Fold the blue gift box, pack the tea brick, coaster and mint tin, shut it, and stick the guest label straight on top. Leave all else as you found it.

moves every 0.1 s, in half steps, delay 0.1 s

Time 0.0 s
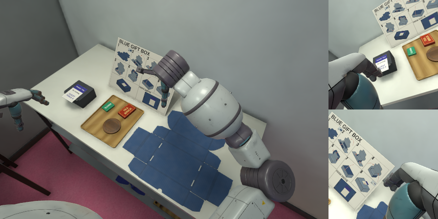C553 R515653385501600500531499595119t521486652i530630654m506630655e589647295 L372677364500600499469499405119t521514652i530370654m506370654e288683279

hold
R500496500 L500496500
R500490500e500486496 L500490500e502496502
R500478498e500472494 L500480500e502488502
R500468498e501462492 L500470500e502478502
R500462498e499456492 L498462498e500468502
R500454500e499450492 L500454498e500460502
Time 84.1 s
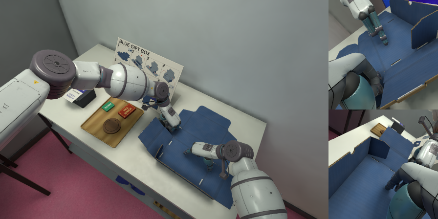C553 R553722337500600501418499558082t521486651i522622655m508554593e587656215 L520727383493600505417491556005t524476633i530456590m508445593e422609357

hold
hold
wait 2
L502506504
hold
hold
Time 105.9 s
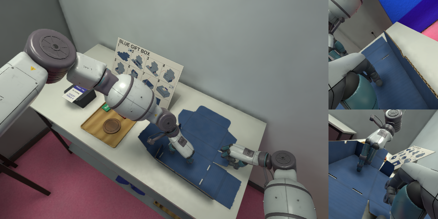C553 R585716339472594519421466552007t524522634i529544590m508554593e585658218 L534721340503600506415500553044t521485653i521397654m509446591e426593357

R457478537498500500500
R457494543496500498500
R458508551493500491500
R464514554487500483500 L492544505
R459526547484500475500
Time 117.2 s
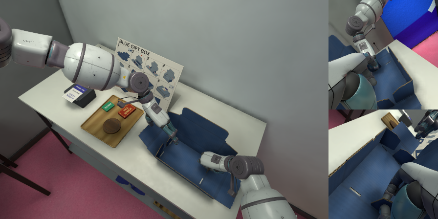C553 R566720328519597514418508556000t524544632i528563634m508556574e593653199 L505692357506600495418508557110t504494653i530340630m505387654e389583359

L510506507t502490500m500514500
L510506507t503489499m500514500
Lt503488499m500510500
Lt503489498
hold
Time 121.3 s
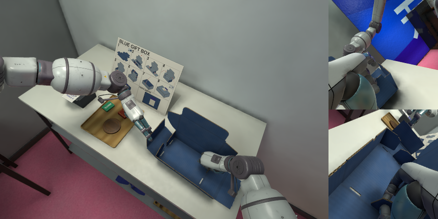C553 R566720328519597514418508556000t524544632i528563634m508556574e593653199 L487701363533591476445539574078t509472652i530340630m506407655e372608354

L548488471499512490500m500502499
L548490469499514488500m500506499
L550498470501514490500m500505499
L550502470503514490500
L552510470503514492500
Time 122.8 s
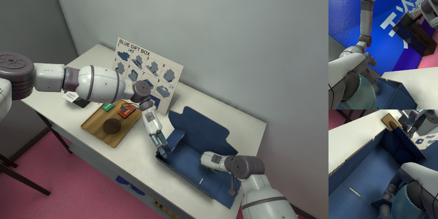C553 R566720328518597514418507556000t524545632i528564635m509556575e593653199 L509701347540587472469541586077t509472652i530340630m506409654e390613357

R502504502
L498508500500500502500
Rt501511495i502490493
Rt501508496i502492495
Rt501510496i501491494 L500512498
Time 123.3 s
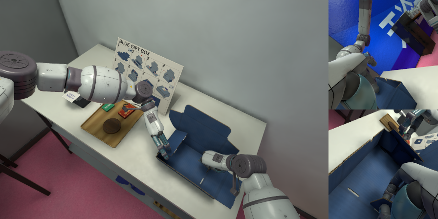C553 R567719329517598514418507556000t524545633i528564636m508556577e593653199 L510701347539588472470540586077t509472652i530340630m506408655e391613357

Rt501511495i500490493 L502522494504502504500
Rt501512494i501489492 L505532490508506507500
L505538488511506511500
L505538486513506517500
L505532488516504523500
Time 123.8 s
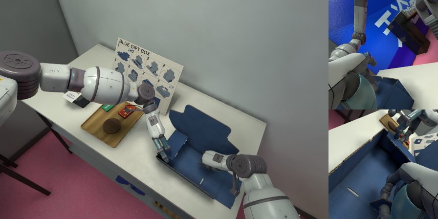C553 R567719329517598514418506557000t525545633i531564636m508556577e593653199 L511705346535590475471536589077t509472652i530340630m505409654e395612357

L505536490520504529500
L507546490522502532500
L505556492522498534500t502500500
L504566494520492531500t503499500
L502574498516488529500
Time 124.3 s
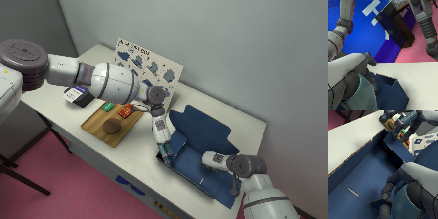C553 R567719329517598514418507557000t524545633i531564636m508556577e593652200 L512706344517598488468517593077t510474652i530340630m506414647e405602359

L500574502510478523500
R503506508t503513493 L503506508498500500500
L501504512498508498500
hold
R506504506500500500500 L506520504
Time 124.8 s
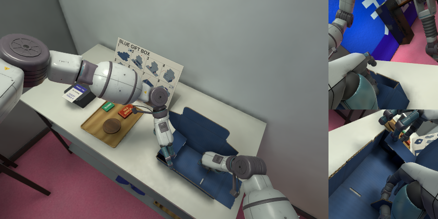C553 R567719328517598513418507557000t524544633i531563635m508557576e593653199 L513706343512599491463513592077t513476652i530340630m506417648e407599359

hold
hold
hold
L502514504502500502500
L500508504
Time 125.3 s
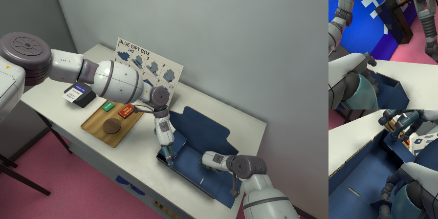C553 R567719329517598514418507557000t524544633i531563635m508556577e593653199 L513705343510599492463511592077t514475653i530340630m506415650e407598359

L500502502
L500498502t500499500m500495503
L500498502t502499500m500498501
Lt503500500m500498501
Lt503500500
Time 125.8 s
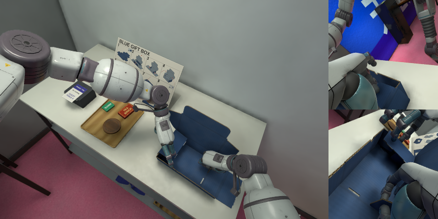C553 R567719329517598513418507557000t524544633i531563635m508556577e593653199 L513703344510599493463511592078t514473652i530340630m506409654e407597359

Lm500498501
hold
hold
hold
R500500500500500500500 L500500500
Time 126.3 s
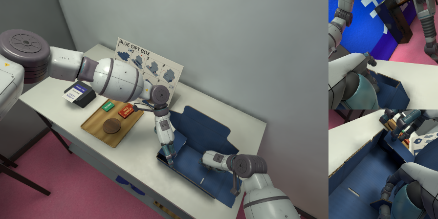C553 R567719329517598513418506557000t524544633i531563635m508556577e593653199 L513703344510599493463510592078t517473652i530340630m506409655e407596359

hold
Rt501513494i499490494
R498506500
L500506500
hold
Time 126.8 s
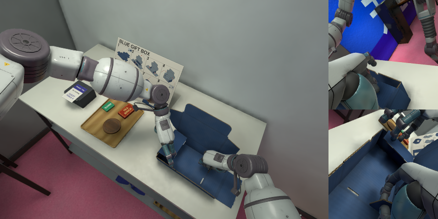C553 R568718329517598514418506557000t524544633i532563635m508556578e593652199 L513703344510599493463510592079t517473652i530340630m506408655e407596359

hold
L498508498498500498500
L496512498
L496512498498500498500
Lt501500500
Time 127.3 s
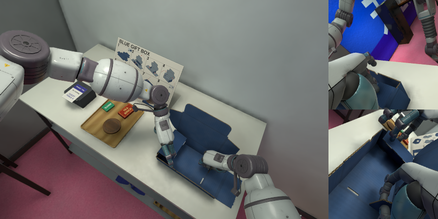C553 R568718329517598514418506557000t524544633i532563635m508556578e593653199 L513704344511599492463511592079t517474652i530340630m506408655e406597359

Lt502500500
hold
L500506500
L498510500500502502500t502499500
L496512500502504502500
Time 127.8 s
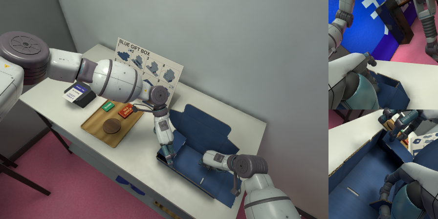C553 R568718329517598514418506557000t524544633i532563635m508556578e593653199 L513704344511599492463512592079t518474652i530340630m506408655e406598359

L494516498
L494518498502504502500
L492520497502504504500
L492522499504504504500
R500500502500500500500 L500500502500500500500
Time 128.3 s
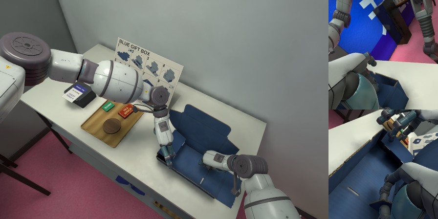C553 R568718329517598514418506557000t524544633i532563635m508556578e593653199 L513705344511599492465511593079t520473652i530340630m505409654e407598359

Lt501500500
hold
hold
R500502500t503514493
hold
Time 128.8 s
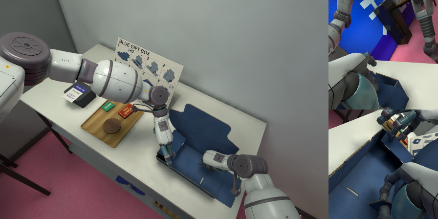C553 R568718329517598514418506557000t524544633i532563635m508556578e593653199 L513705344512599492465512593079t520473652i530340630m506408655e406598359

hold
L502500496510500507500
L503498492519500513500
L507494488525502516500
L505494488525502516500
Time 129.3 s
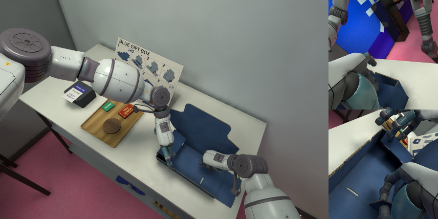C553 R568718329517598514418506557000t524544633i532563635m508556578e593653199 L513705344507600499465504594079t521473652i530340630m506408655e409594359

L505494488525502516500
L503494490525500516500e549444491
L505494490525500516500e545458491
L505494490525500516500e539470493
L503496490527500514500e537478493
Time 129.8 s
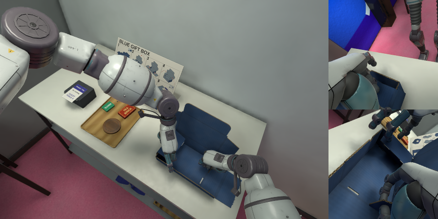C553 R568718329517598514418506557000t524544633i532563635m508556578e593652199 L513702342494597521467478592079t521474652i530340630m506408655e420579358

L503496490527498512500e535478492
L505494488527496512500e535480490
L505498488525494512500e535490492
L506498494519492509500e524502496
L508500501514488505500e510516501
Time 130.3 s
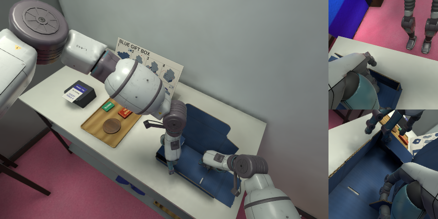C553 R568718329517598514418506557000t524544633i532563635m508556578e593652199 L514701340483588544469453582079t521474652i530340630m506409655e429575356

L507502509508482503500e498528504
L507502515504478502500e496522504
L505502512500486500500
L504502506500494500500
hold
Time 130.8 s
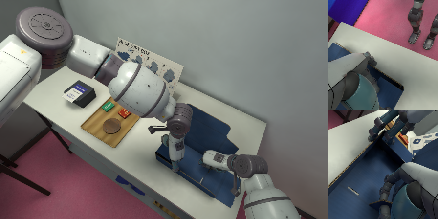C553 R568718329517598514418506557000t524544633i532563635m508556578e593653199 L515700342474585547459447574079t521474652i531340630m506409655e430579356

hold
hold
hold
L498506504496498498500
L496510506492498493500
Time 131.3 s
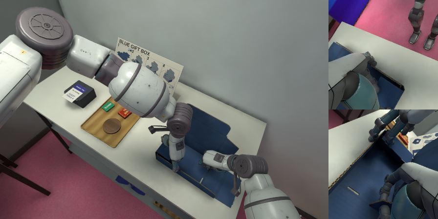C553 R568718329517598514418506557000t524544633i532563635m508556578e593653199 L515700342474585546459447574079t521474652i531340630m506409655e430579356

L493512508488498493500
L493512508488498493500
L495512508488498493500
L495512508490498493500
L493512508490498493500i499501501
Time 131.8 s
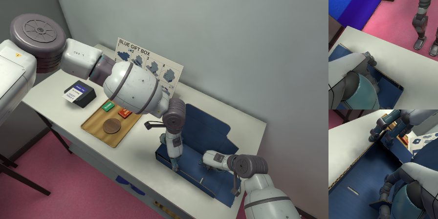C553 R568718329517598514418506557000t524544633i532563635m508556578e593653199 L514703343478590537455457578079t521474652i531340630m506409655e423584358

L493512510490498493500m500498500
L493512508488498493500
L495512508488498493500i500502501
L495514508488498493500
L496514506490496493500m500498501
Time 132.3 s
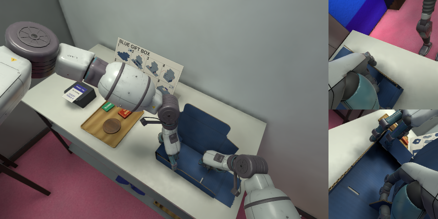C553 R568718329517598514418506557000t524544633i532563635m508556578e593653199 L513706344484595528451468581079t521474652i530340630m506409654e416590359

L493514508490496493500
L496514506490498495500m500499501
L496516504490498495500i499501501
L496516504490498493500
L494516504490498493500
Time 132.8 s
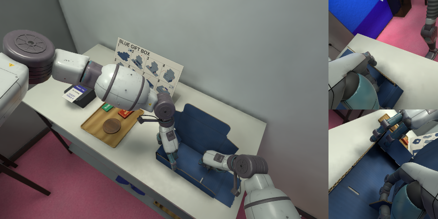C553 R568718329517598514418506557000t524544633i532563635m508556578e593653199 L512709344488598519448478583080t521474652i531340630m506408655e411596359

L496514504492498495500m500501500
L496514502492496495500
L496514502492496493500
L496514504490496493500
L496516502490498495500
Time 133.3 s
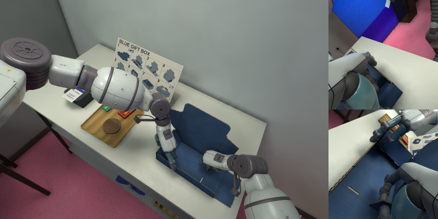C553 R568718329517598514418506557000t524544633i532563635m508556578e593653199 L512712344493599510445488583079t521474652i531340630m506408655e405602359

L498514502492498495500
L498514502492496495500
L496514502492496495500
L496514502494496496500
hold
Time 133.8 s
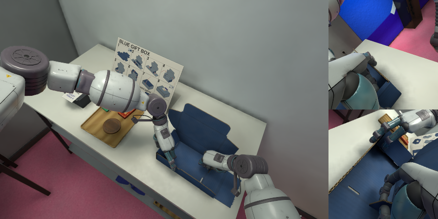C553 R568718329517598514418506557000t524544633i532563635m508556578e593653199 L511715344498600502443497582079t521474652i531340630m506408655e402608358

hold
L500504500500500500500
Rt504514493i498490493
hold
L498504502498498500500
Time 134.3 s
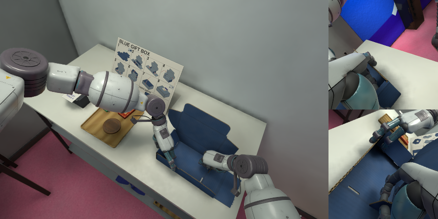C553 R568718329517598514418506557000t524544633i530563635m508556578e593653199 L511715344499600501442498582080t521474652i531340630m506408655e401610358

L494512504492494495500
Ri502490494 L490520505487492491500
L483522509485492489500
L483516509489494489500
L490508505m500501500
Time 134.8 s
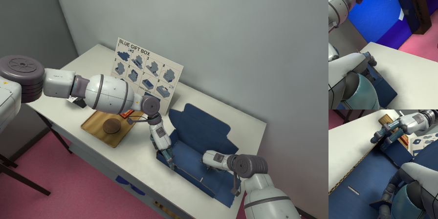C553 R567718329517598514418506557000t524545633i529563635m508556578e593653199 L509719344505600492439509579080t521474652i531340630m506408655e396616357

L498504502498500498500
hold
hold
hold
Lt498501500i499500500m500499500
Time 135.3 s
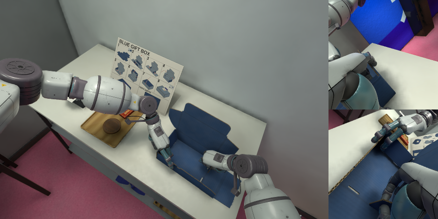C553 R568718329517598514418506557000t524545633i529563635m508556578e593653199 L509719345508599491439512578079t521474652i531340631m506408655e393618356

Lt497485500
Lt498476498
Lt501473496m500512500
Lt504472492m500511501
Lt505475492m500509501
